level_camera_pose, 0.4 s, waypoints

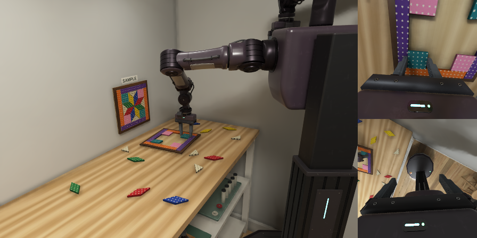R 480 56 1083, 0 100 0, 100 0 -7, 110. L 23 501 1164, 0 100 0, -89 0 45, 48. Base. Camera 528, -1 33 94, 100 4 0
R620514521500600500600500493110 L506625541500600500411500545048 B500500500

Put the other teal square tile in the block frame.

L506625541500600500411500546063
